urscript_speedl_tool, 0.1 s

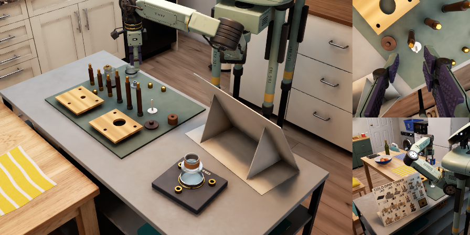R -162 773 1437, 0 100 0, -15 0 99, 38. Base. Camera 1828, -1 58 81, 100 1 0

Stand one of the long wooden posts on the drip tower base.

speedl(in_tool([-0.004, 0.001, 0.046, 0.00, 0.00, 0.00]), a=5)
rq_move(175)
set_base([0.000, 0.000, 0.00])
